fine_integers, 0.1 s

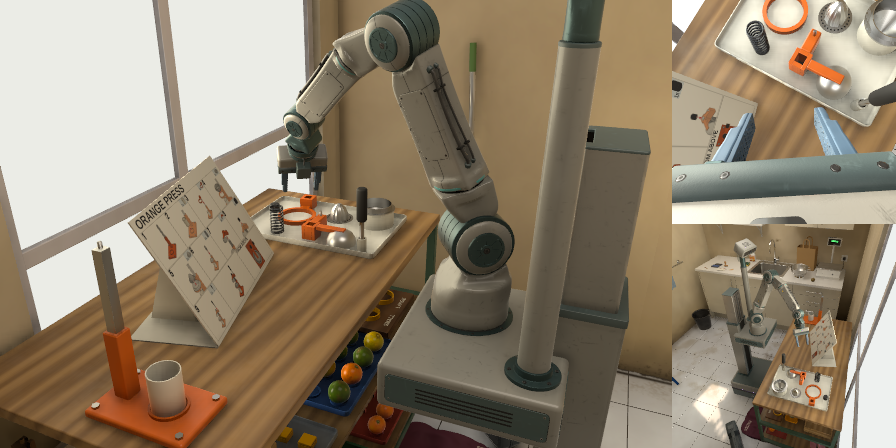R 517 -200 210, 29 -44 -85, -84 -54 -1, 64. Base. Camera -108 1010 702, 37 -84 -40, -92 -40 -1
51687,-19965,21038,24549,-13522,7065,6354,0,0,0

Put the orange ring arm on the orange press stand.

53186,-25020,20090,22569,-15694,6720,6354,2,0,2
